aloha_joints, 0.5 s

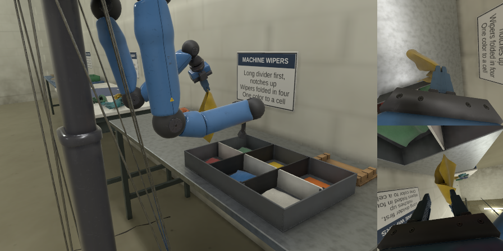R joints 3 -3 98 68 -79 -80, 478 -36 211, 28 90 -34, -96 29 0, 48. L joints -17 5 128 -22 -105 -99, 503 171 302, 50 23 -83, 85 -31 43, 2. Torso joints 815. Base. Camera -247 -909 512, 49 82 -29, 85 -52 -5
[-0.300, 0.082, 2.233, -0.391, -1.837, -1.725, 0.03, 0.060, -0.055, 1.717, 1.196, -1.381, -1.405, 0.51, 0.815, 0.000, 0.000, 0.000]

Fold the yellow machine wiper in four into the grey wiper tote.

[-0.300, 0.081, 2.234, -0.391, -1.836, -1.725, 0.01, 0.060, -0.055, 1.717, 1.196, -1.381, -1.405, 0.51, 0.815, 0.000, 0.000, 0.000]
